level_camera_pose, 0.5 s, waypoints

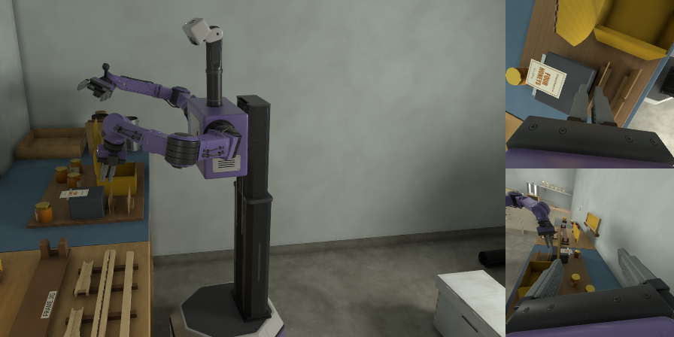R -682 390 1994, -11 7 -99, -90 -42 7, 94. L -508 608 1558, -30 94 14, 89 22 41, 13. Base. Camera 741, 1 34 94, 100 -2 0
R329598749489507401410458507094 L373652640470594514589522541013 B500500500

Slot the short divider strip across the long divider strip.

L374657642499600501598500521013
